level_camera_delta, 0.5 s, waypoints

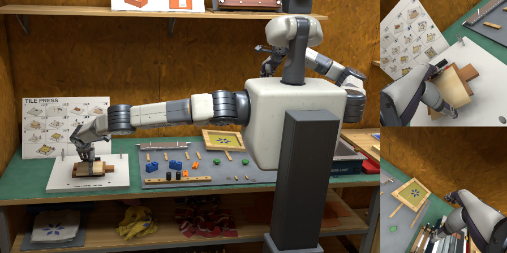R 374 463 1828, 0 100 0, -16 0 99, 96, tips 15 -12 123, 21 106 124, 4 106 125, -13 107 122, -28 104 102. L -408 816 1599, 5 100 4, 18 3 -98, 96, tips 15 16 122, 21 -105 124, 4 -106 125, -12 -105 122, -27 -99 105. Base. Camera 869, 1 36 93, 100 -4 0

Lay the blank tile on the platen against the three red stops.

R500500500 L499501500500500500500t500509495i500488493m500493496r500492496l500491495 B500500500
